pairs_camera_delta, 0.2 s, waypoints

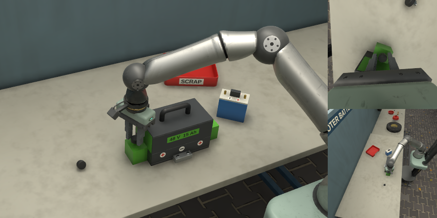R -88 86 1472, -7 77 63, -79 -42 44, 31. Camera 1918, 6 -78 -63

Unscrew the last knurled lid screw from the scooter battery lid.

position x=-1 y=-1 z=+1 rotation rx=-1.6 ry=+19.8 rz=+16.0 grip=+8
